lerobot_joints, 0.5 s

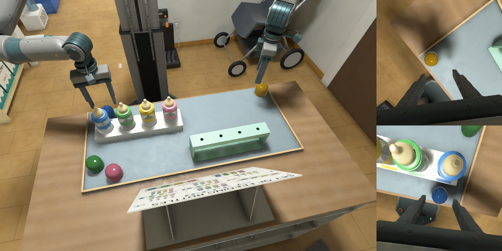R joints 45 38 -73 123 54 -98 68, 430 -153 95, 0 0 -100, 17 -99 0, 77. L joints 91 87 -122 120 74 -63 -76, 380 511 136, -1 -1 -100, 92 -39 0, 76. Torso joints 880. Base. Camera 1077 115 764, -59 8 -80, 12 99 1
{"right_j1.pos": 44.7, "right_j2.pos": 37.7, "right_j3.pos": -72.6, "right_j4.pos": 123.3, "right_j5.pos": 54.0, "right_j6.pos": -97.8, "right_j7.pos": 67.7, "right_grip.pos": 60, "left_j1.pos": 90.5, "left_j2.pos": 86.5, "left_j3.pos": -122.0, "left_j4.pos": 119.6, "left_j5.pos": 73.7, "left_j6.pos": -62.8, "left_j7.pos": -75.7, "left_grip.pos": 59, "t1.pos": 879.5, "forward.pos": 0.0, "left.pos": 0.0, "turn_left.pos": 0.0}

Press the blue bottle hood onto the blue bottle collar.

{"right_j1.pos": 44.7, "right_j2.pos": 37.8, "right_j3.pos": -72.6, "right_j4.pos": 123.2, "right_j5.pos": 54.0, "right_j6.pos": -97.8, "right_j7.pos": 67.7, "right_grip.pos": 60, "left_j1.pos": 85.6, "left_j2.pos": 87.4, "left_j3.pos": -123.4, "left_j4.pos": 112.5, "left_j5.pos": 72.9, "left_j6.pos": -55.4, "left_j7.pos": -72.3, "left_grip.pos": 59, "t1.pos": 879.6, "forward.pos": 0.0, "left.pos": 0.0, "turn_left.pos": 0.0}
